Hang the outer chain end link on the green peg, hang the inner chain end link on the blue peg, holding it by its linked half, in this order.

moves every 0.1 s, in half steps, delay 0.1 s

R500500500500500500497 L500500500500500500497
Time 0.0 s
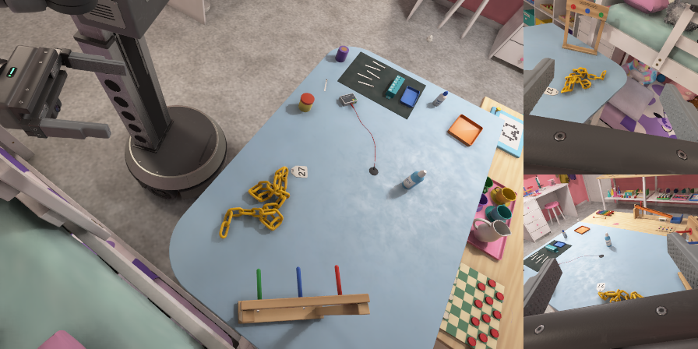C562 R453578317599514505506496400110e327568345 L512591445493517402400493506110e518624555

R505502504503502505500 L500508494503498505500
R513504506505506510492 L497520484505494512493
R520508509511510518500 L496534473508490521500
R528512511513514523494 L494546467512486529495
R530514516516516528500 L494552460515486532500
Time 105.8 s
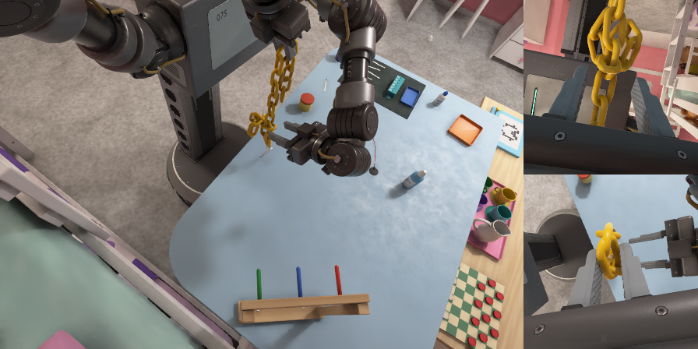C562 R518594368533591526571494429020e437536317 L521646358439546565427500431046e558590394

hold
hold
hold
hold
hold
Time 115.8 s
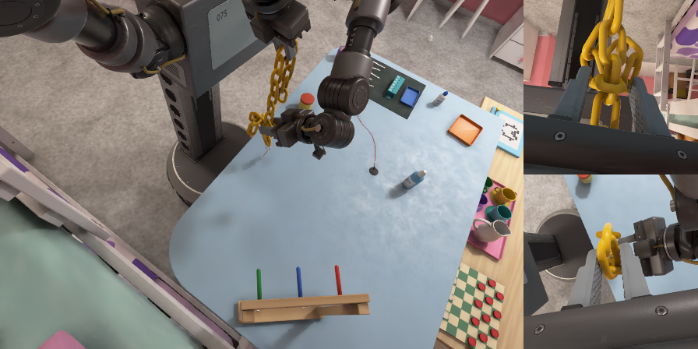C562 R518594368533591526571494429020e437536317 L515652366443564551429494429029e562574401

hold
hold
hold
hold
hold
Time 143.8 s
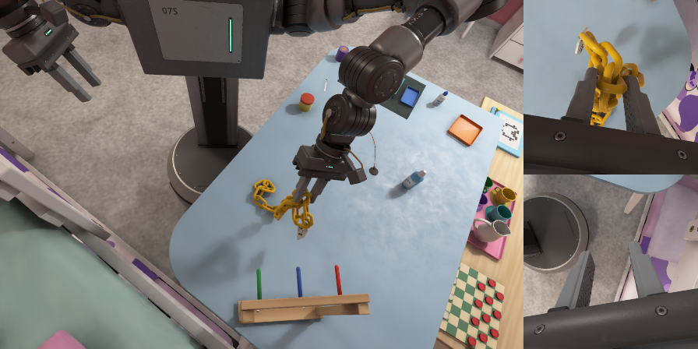C562 R423609346538591486491488401036e345535397 L535644308479588458404473491027e592555374

R503498497500498500500
hold
L502498501
R499500502
hold
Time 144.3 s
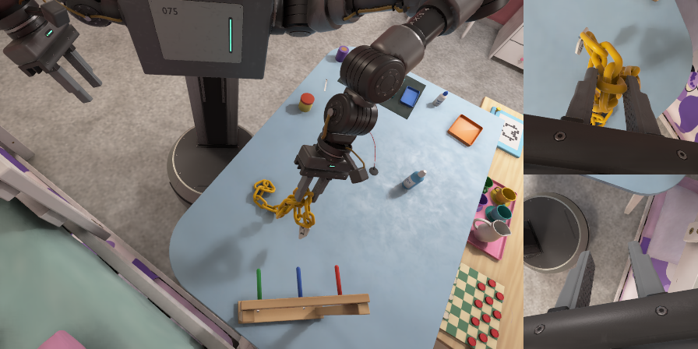C562 R423609345538591486492488401036e345535397 L536644309479588458404473490027e592555375

hold
hold
hold
hold
hold
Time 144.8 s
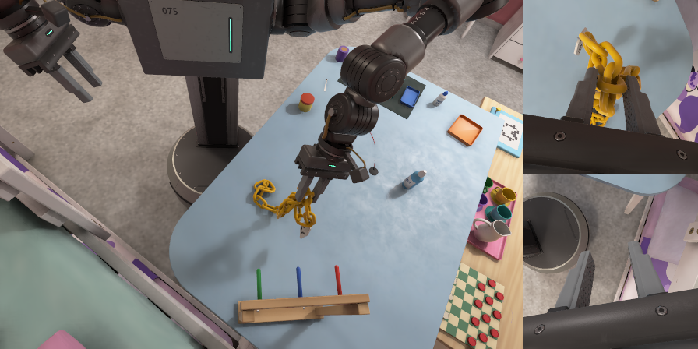C562 R423609346538591486492488401036e345535397 L536644309479588458404473490027e592555375

hold
L485494493501502496500e486498485
L470488484502502492500e470498469
L454480472502504486500e450498452
L444478465504506482500e439500442
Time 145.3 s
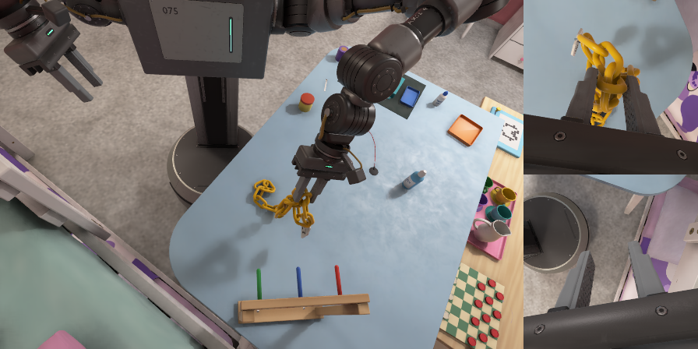C562 R423609346538592486492488401036e345535397 L532643307481589459403476491027e587555370

L442478460504506482500e427496440
L445480457504506482500
L448482454504506482500
L449484450504506482500
L452488447504504482500
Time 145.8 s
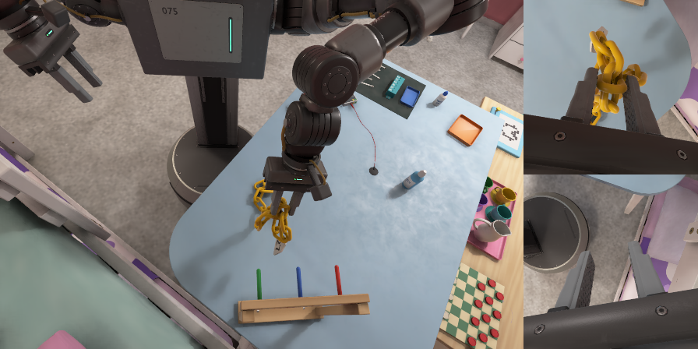C562 R423609346538592486492488401036e345535397 L519638296494593464400492496027e566552357

L458490442503506484500
L461492439503506484500
L465492440503506484500
L471494448502504486500
L478496463501502490500e446520478
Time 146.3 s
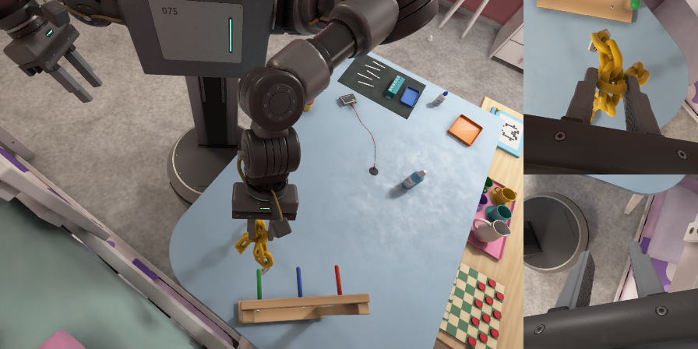C562 R423609346538592486492488401036e345535397 L508636281505594467400506501027e542553349

L489498482
L498498493
hold
hold
hold
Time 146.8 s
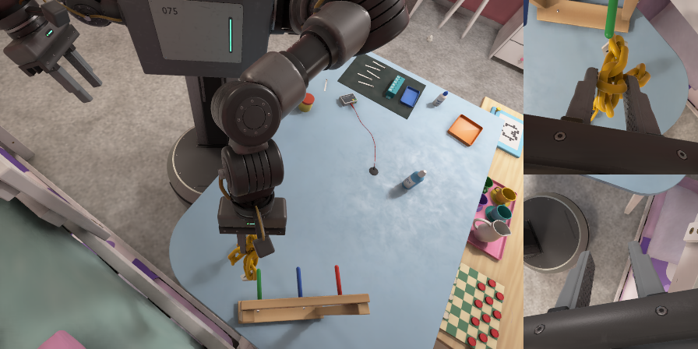C562 R423609346538591486492488401036e345535396 L506636277508594468400509501027e539556347

hold
hold
hold
hold
hold
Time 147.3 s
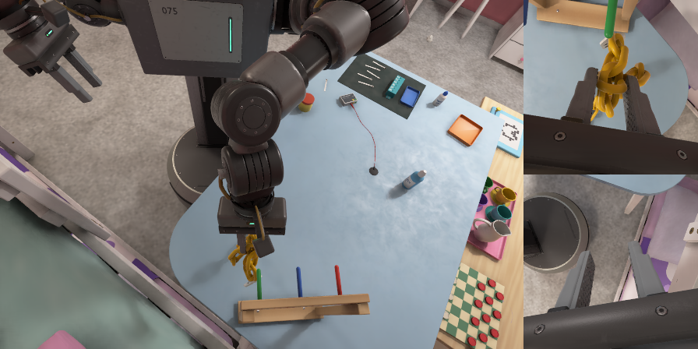C562 R423609346538591486492488401036e345535397 L506636277508594468400509501027e539556347

hold
hold
hold
hold
hold
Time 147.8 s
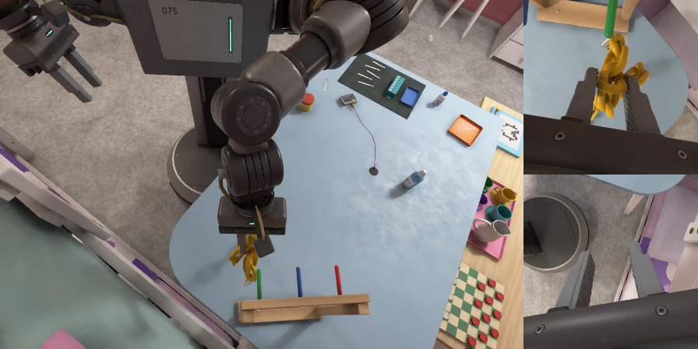C562 R423609346538591486492488401036e345535397 L506636277508594468400509501027e539556347

hold
hold
hold
hold
hold
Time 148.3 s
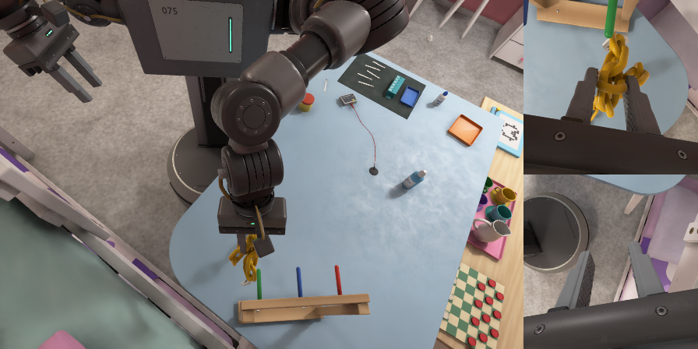C562 R423609346538591486492488401036e345535397 L506636277508594468400509501027e539556347

hold
hold
hold
hold
hold
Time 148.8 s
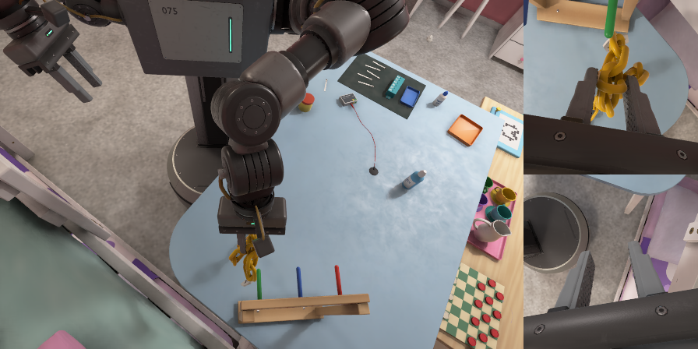C562 R423609346538591486492488401036e345535397 L506636277508594468400509501027e539556347

hold
hold
hold
hold
hold
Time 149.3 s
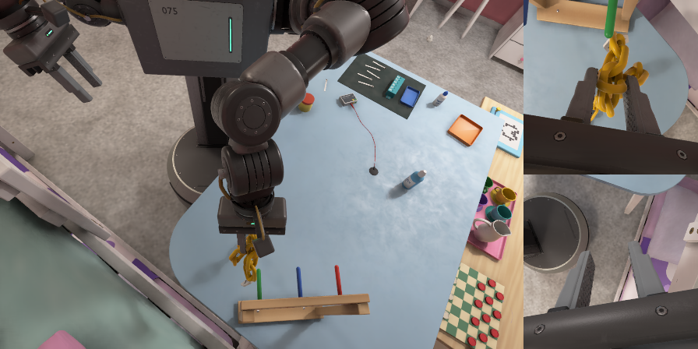C562 R423609346538591486492488401036e345535397 L506636277508594468400509501027e539556347

hold
hold
hold
hold
hold
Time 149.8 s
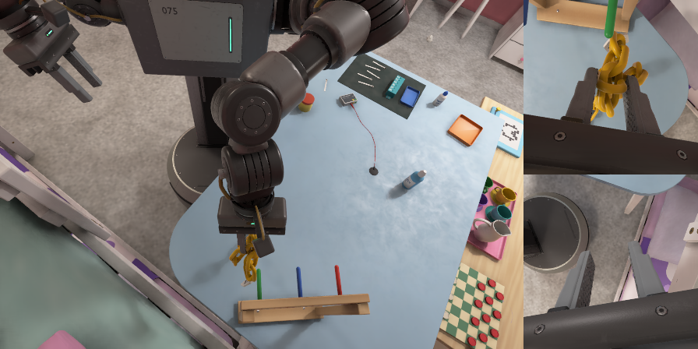C562 R423609346538591486492488401036e345535397 L506636277508594468400509501027e539556347

hold
hold
hold
hold
hold
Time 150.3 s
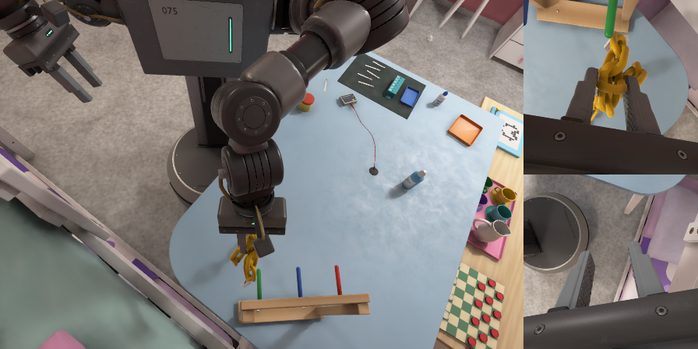C562 R423609346538591486492488401036e345535397 L506636277508594468400509501027e539556347

hold
hold
hold
hold
hold
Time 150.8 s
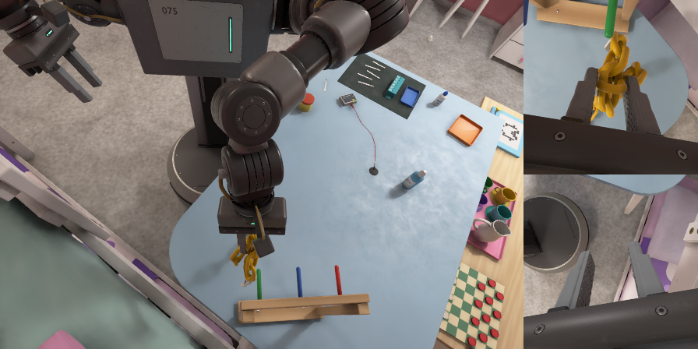C562 R423609346538591486492488401036e345535397 L506636277508594468400509501027e539556347

hold
hold
hold
hold
hold
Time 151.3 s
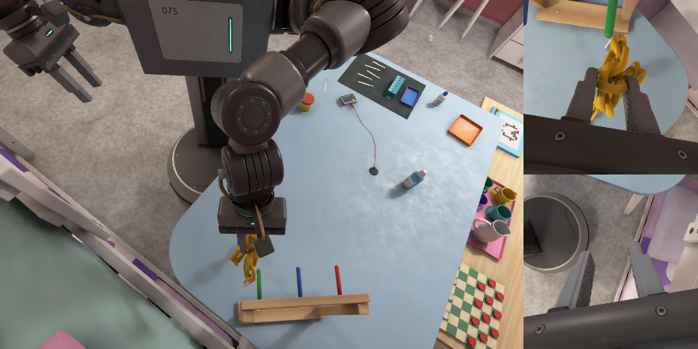C562 R423609346538591486492488401036e345535397 L506636277508594468400509501027e539556347

hold
hold
hold
hold
hold
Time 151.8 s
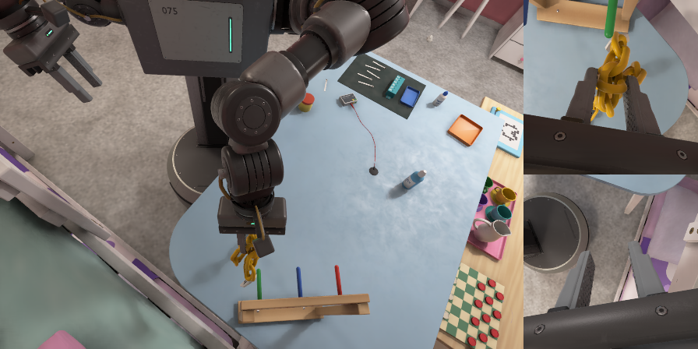C562 R423609346538591486492488401036e345535397 L506636277508594468400509501027e539556347

hold
hold
hold
hold
hold
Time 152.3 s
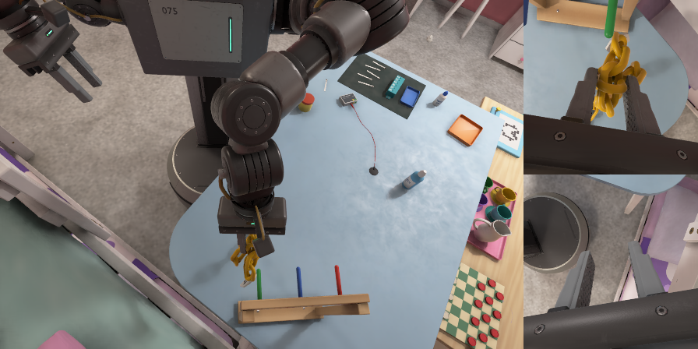C562 R423609346538591486492488401036e345535397 L506636277508594468400509501027e539556347

hold
hold
hold
hold
hold
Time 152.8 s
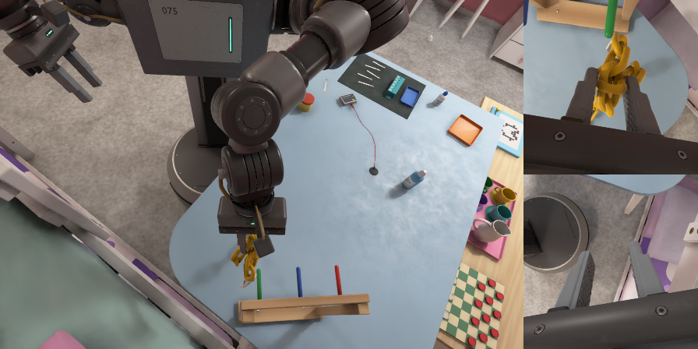C562 R423609346538591486492488401036e345535397 L506636277508594468400509501027e539556347

hold
hold
hold
hold
hold
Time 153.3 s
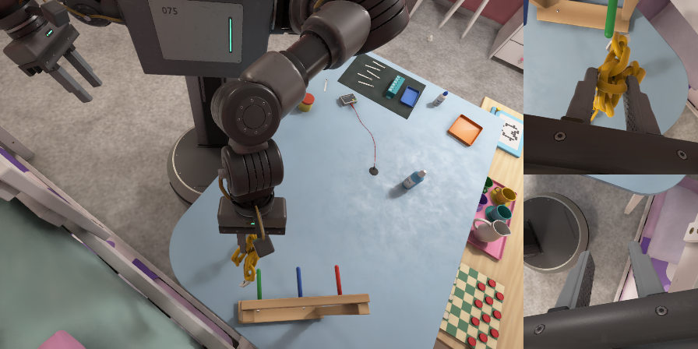C562 R423609346538591486492488401036e345535397 L506636277508594468400509501027e539556347

hold
hold
hold
hold
hold
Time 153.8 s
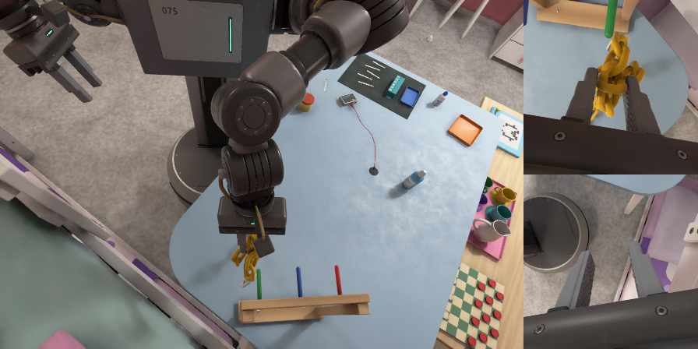C562 R423609346538591486492488401036e345535397 L506636277508594468400509501027e539556347

hold
hold
hold
hold
hold
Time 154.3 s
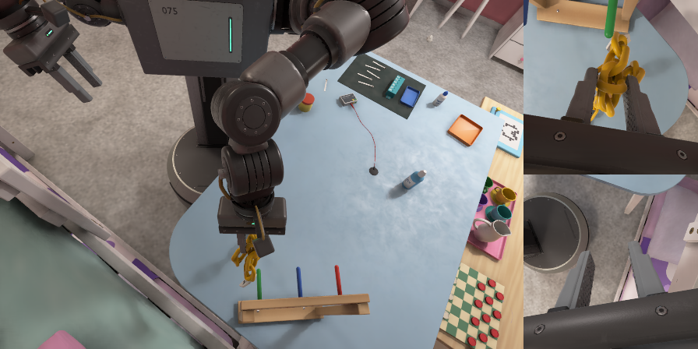C562 R423609346538591486492488401036e345535397 L506636277508594468400509501027e539556347

hold
hold
hold
hold
hold
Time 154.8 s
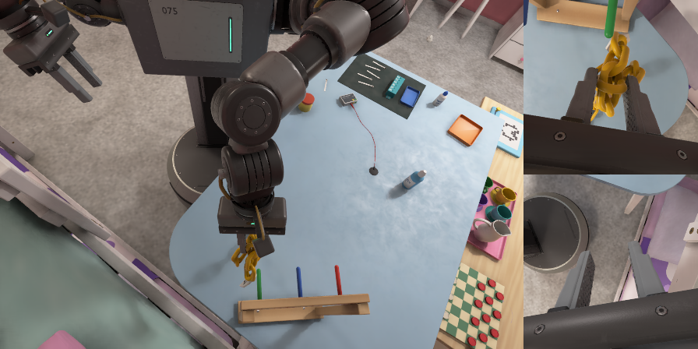C562 R423609346538591486492488401036e345535397 L506636277508594468400509501027e539556347

hold
hold
hold
hold
hold
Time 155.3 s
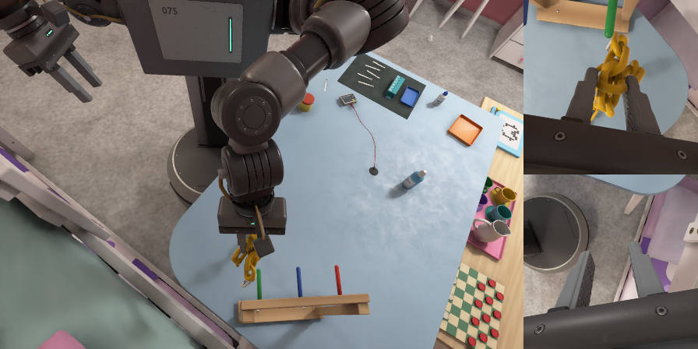C562 R423609346538591486492488401036e345535397 L506636277508594468400509501027e539556347

hold
hold
hold
hold
hold
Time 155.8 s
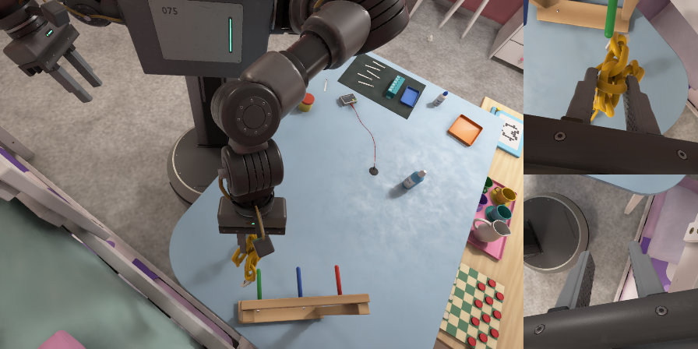C562 R423609346538591486492488401036e345535397 L506636277508594468400509501027e539556347

hold
hold
hold
hold
hold
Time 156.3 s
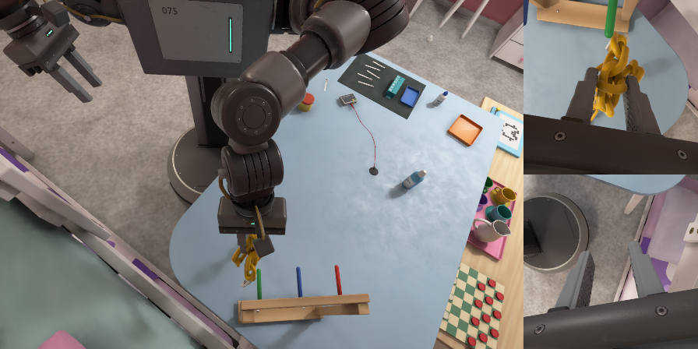C562 R423609346538591486492488401036e345535397 L506636277508594468400509501027e539556347

hold
hold
hold
hold
hold
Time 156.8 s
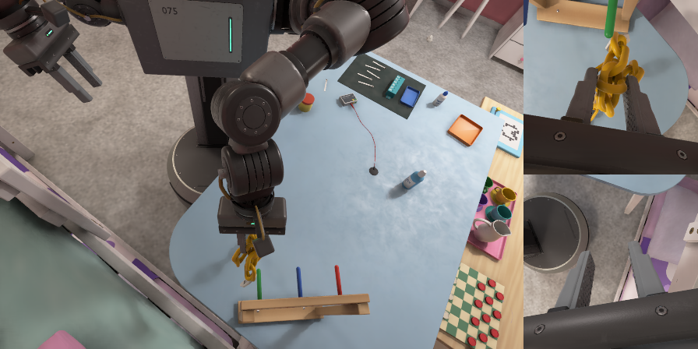C562 R423609346538591486492488401036e345535397 L506636277508594468400509501027e539556347

hold
hold
hold
hold
hold
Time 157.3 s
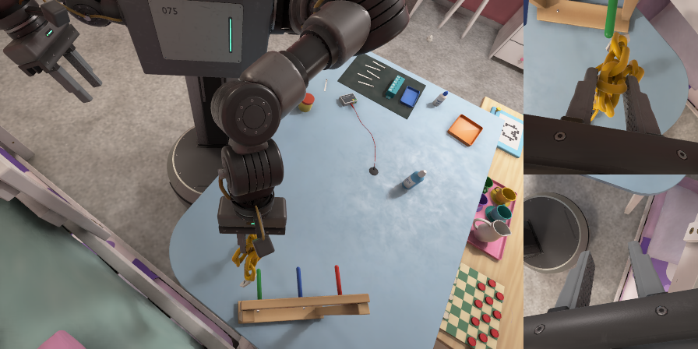C562 R423609346538591486492488401036e345535397 L506636277508594468400509501027e539556347

L503498497503500499500
L509498492
L513500487504500499500
L512500483504502501500
L509500478504500501500
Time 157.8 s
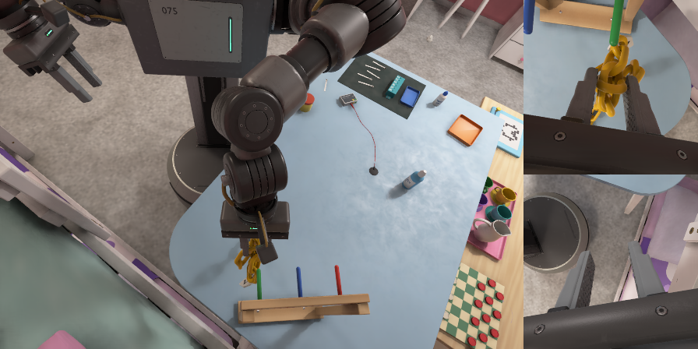C562 R423609346538591486492488401036e345535397 L508636275508595470400509502027e538557346

L506500477e487520487
L502502475e486524485
L501502477e487522487
L501502479
L501500485
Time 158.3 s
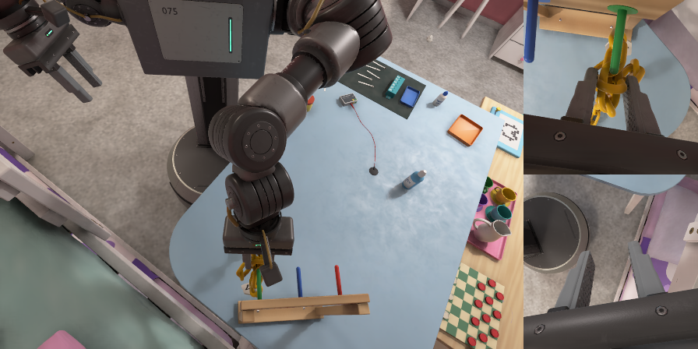C562 R423609346538591486492488401036e345535397 L509637269508596472400509502027e534562343

L501496492
hold
hold
hold
hold
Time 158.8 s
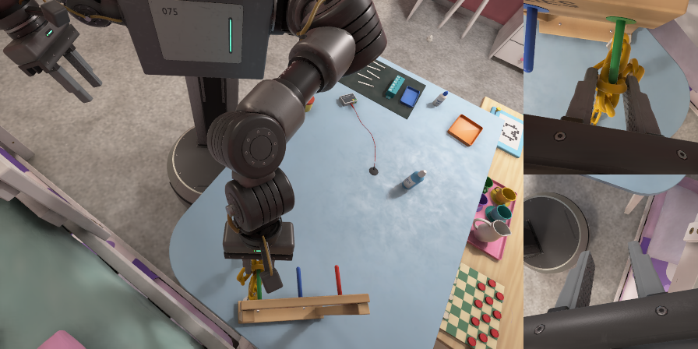C562 R423609346538591486492488401036e345535397 L509637268508595471400509502027e534563343

hold
hold
hold
hold
hold
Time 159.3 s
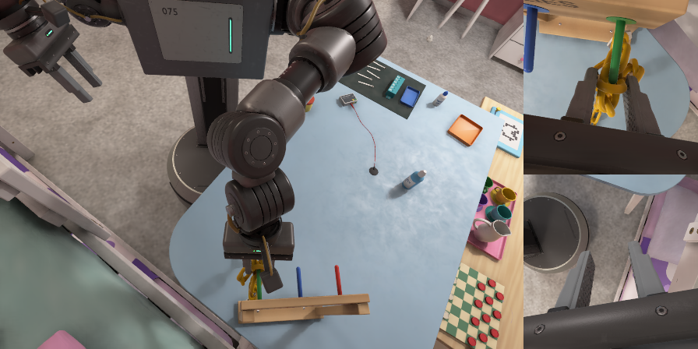C562 R423609346538591486492488401036e345535397 L509637268508595471400509502027e534563343

hold
hold
L500496494
L500498487
L500498481
L502500475
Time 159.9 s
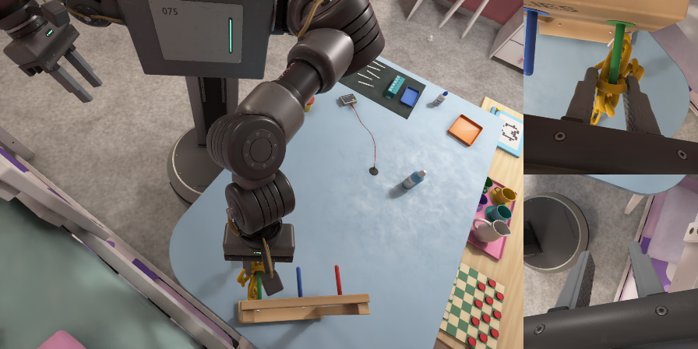C562 R423609346538591486492488401036e345535397 L509637267508596472400509502027e531564342

L504502470
L502502467
hold
L502500488
hold
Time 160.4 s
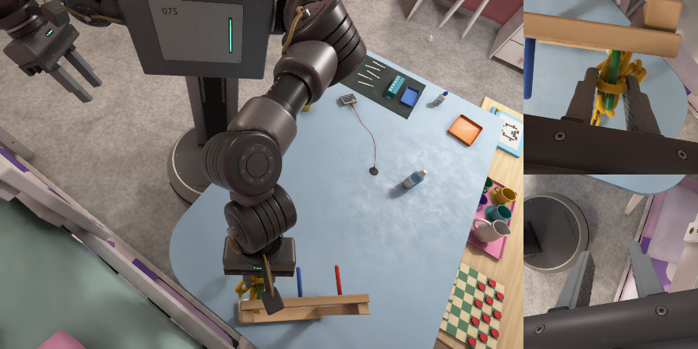C562 R423609346538591486492488401036e345535397 L509637262508596472400509502027e527567340

hold
hold
hold
hold
hold
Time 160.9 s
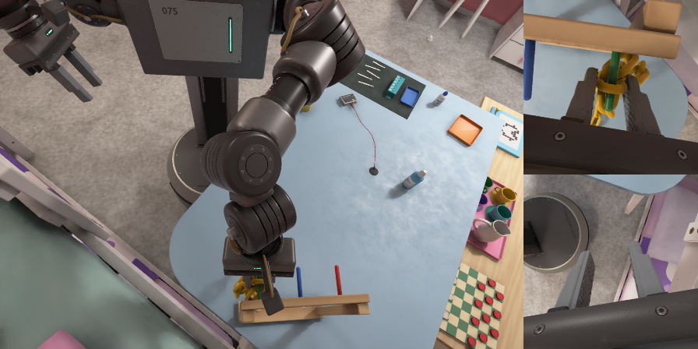C562 R423609346538591486492488401036e345535397 L509637262508596472400509502027e527567340

hold
L501500496
L501500498498500499516
hold
L500500500
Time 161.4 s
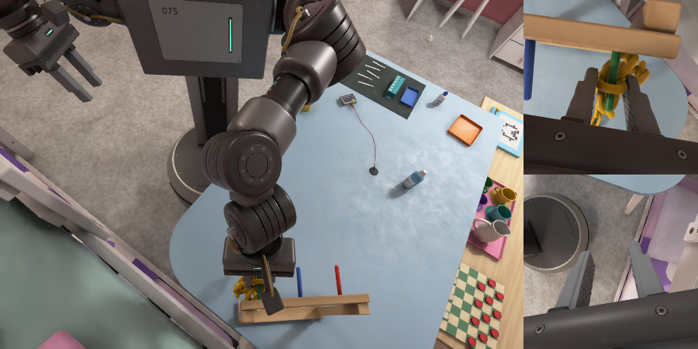C562 R423609346538591486492488401036e345535397 L509637262508596472400509502027e527567340

hold
L499498502
L499488504
L497474510
L497460516
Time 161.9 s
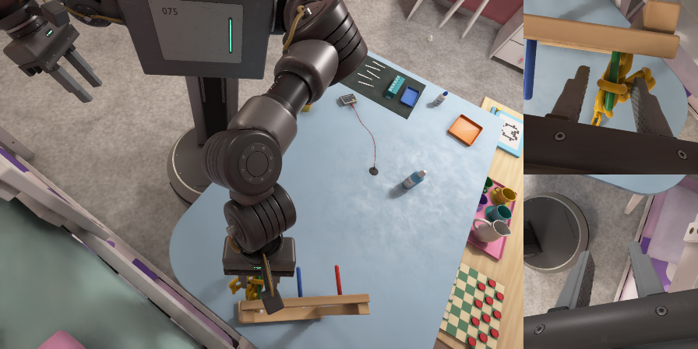C562 R423609346538591486492488401036e345535397 L509636262508595471400509502043e527565341

L496454526
L495460549499504502500
L493474573499508504500
L497496587499510504500
L501522589498510506500
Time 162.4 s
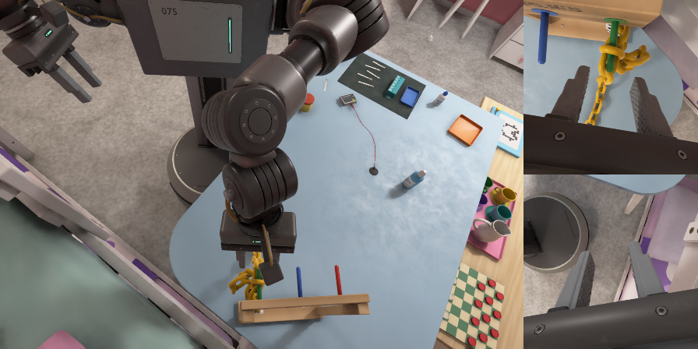C562 R423609346538591486492488401036e345535397 L508627274506595470400508505043e540555348

L505552582498508506500
L511572571499508504500
L513588563501508504500
L514592559501508504500
L517592558499506504500
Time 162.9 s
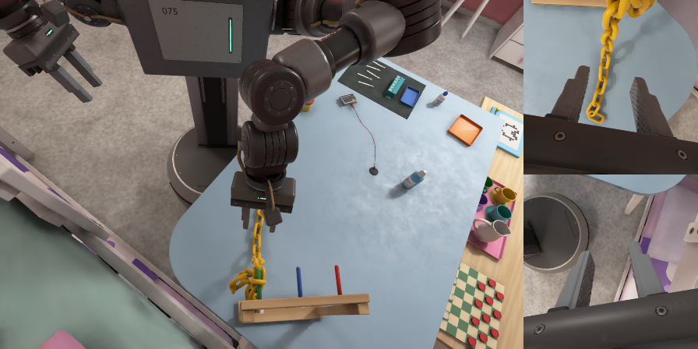C562 R423609346538591486492488401036e345535397 L510643292500595468401504512043e559560348

L515592557499506504500
L516592556499506504500
L516592556499508504500
L516592556499508504500
L516590556499508504500e528556490
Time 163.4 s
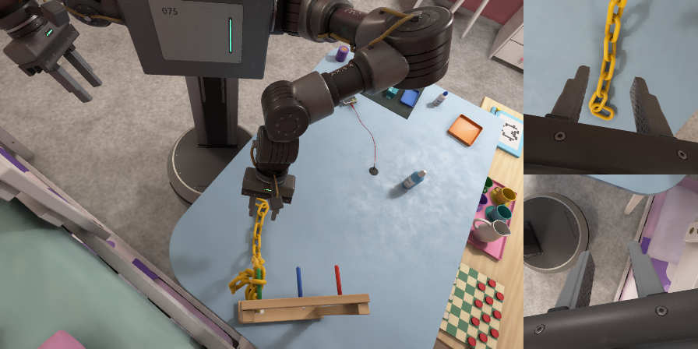C562 R423609346538591486492488401036e345535397 L514666306495594466402502518043e569574345

L515572545
L508552532499504502500
L505528518
hold
hold
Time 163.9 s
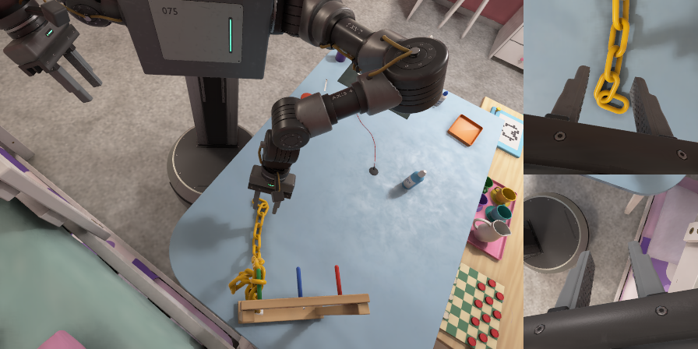C562 R423609346538591486492488401036e345535397 L516680315493594466402500522043e573582344

hold
hold
L495516496500498500497
L492532491500496500492
L491548489502494501500
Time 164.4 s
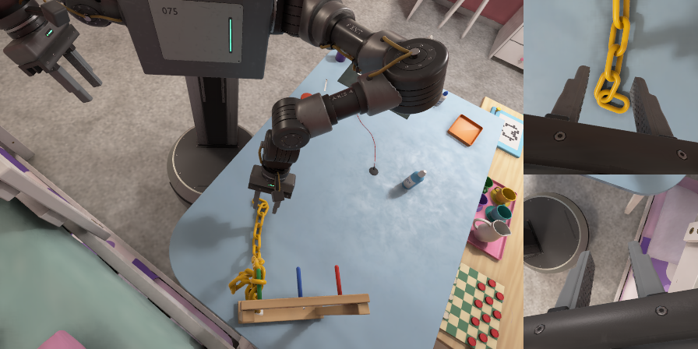C562 R423609346538591486492488401036e345535397 L516682315493594466402500521036e571584343

L492552487502494501500
L494546487
L495536490
L499524491
L499518496
